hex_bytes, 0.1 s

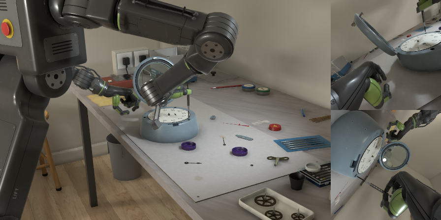R 64 388 1308, 85 17 50, -51 2 86, 0, tips 18 36 106, 19 53 107, 6 45 63, -11 43 56, -22 42 51. L -151 529 1493, 36 93 -8, -88 31 -37, 3, tips 17 -34 107, 18 -60 107, 6 -43 74, -10 -40 66, -21 -39 59. Base. Camera 554, -1 33 94, 100 4 0

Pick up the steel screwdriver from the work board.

800800800800800800FFF800800800800800800800800800800800800800800800800800800800800800F84800800800800800800800800800800800800800800800800800800
